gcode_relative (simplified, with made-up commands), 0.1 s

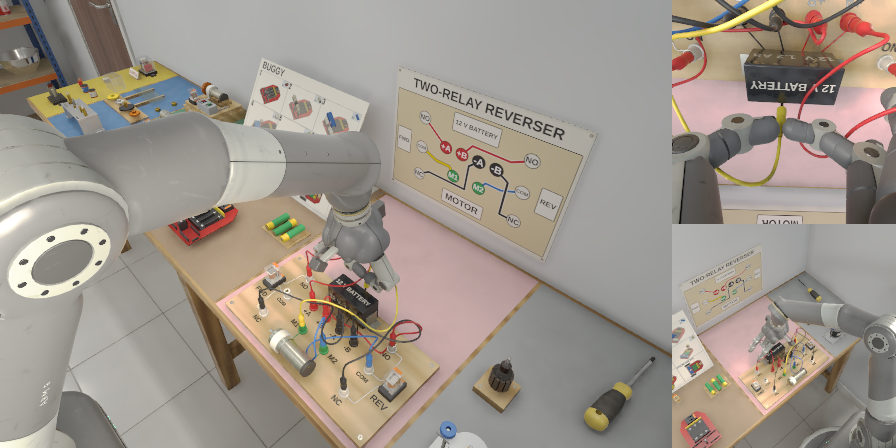R 625 -33 945, 17 -1 -98, 5 100 0, 2, tips 0 -16 159, 30 100 174, 0 9 161, -30 100 174. Base. Camera 212 -388 1553, 52 54 -66, 70 -72 -3

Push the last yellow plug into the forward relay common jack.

G91 G1 X0.0 Y0.0 Z0.0 A0.0 B0.0 C0.0 S0.0
M100 (index) 0.0 -1.1 1.3
M100 (middle) 0.0 -1.0 -1.0
M100 (ring) 0.0 -0.9 1.2
